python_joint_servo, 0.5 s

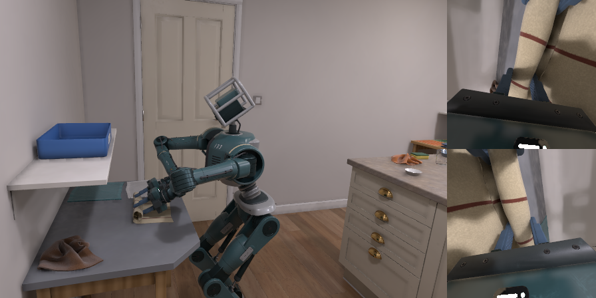R joints 85 30 -117 124 5 -86 26, 482 -79 799, 89 6 -44, 45 -4 89, 34. L joints 90 22 -121 120 9 -81 28, 492 39 799, 88 -13 -45, -45 2 -89, 35. Torso joints 267. Base. Camera 565 1397 1426, -32 -92 -24, -95 32 4
right.servo_j([1.478, 0.516, -2.046, 2.172, 0.086, -1.505, 0.448])
right.gripper.move(0.034)
left.servo_j([1.570, 0.388, -2.113, 2.094, 0.151, -1.417, 0.491])
left.gripper.move(0.035)
torso.move(0.267)
base.move(0.000, 0.000, 0.000)

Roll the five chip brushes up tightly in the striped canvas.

right.servo_j([1.484, 0.506, -2.065, 2.174, 0.061, -1.526, 0.461])
right.gripper.move(0.031)
left.servo_j([1.563, 0.385, -2.121, 2.099, 0.108, -1.441, 0.504])
left.gripper.move(0.032)
torso.move(0.264)
